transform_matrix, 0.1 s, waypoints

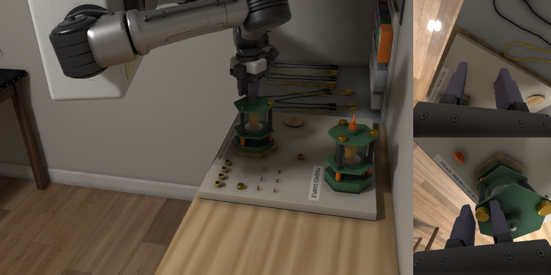R 383 133 186, 0 0 -100, 76 -64 0, 25. L 424 352 153, 0 0 -100, 99 12 0, 42. Base. Camera 339 -1117 728, -6 87 -48, 100 4 -6
right matrix: 0.645 0.764 -0.004 0.383 0.764 -0.645 0.001 0.133 -0.002 -0.004 -1.000 0.186; gripper: 0.025
left matrix: -0.118 0.993 -0.003 0.424 0.993 0.118 0.000 0.352 0.000 -0.003 -1.000 0.153; gripper: 0.042
base: 0.000 0.000 0.000

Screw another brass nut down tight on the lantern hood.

right matrix: 0.389 0.921 -0.005 0.383 0.921 -0.389 -0.002 0.134 -0.003 -0.004 -1.000 0.186
